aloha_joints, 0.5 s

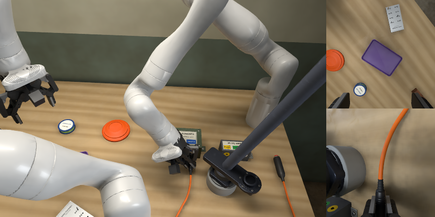R joints 66 49 -8 94 -11 63 66, 108 45 47, -38 -33 -87, 65 57 -50, 12. L joints 117 -39 82 102 38 86 139, 420 345 291, 0 0 -100, 0 100 0, 85. Camera -166 448 794, 49 -50 -71, -71 -71 1
[2.039, -0.673, 1.425, 1.782, 0.666, 1.495, 2.429, 1.00, 1.153, 0.853, -0.132, 1.649, -0.184, 1.106, 1.148, 0.14]

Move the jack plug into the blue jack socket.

[2.039, -0.673, 1.425, 1.782, 0.666, 1.495, 2.429, 1.00, 1.134, 0.846, -0.124, 1.671, -0.169, 1.100, 1.162, 0.00]
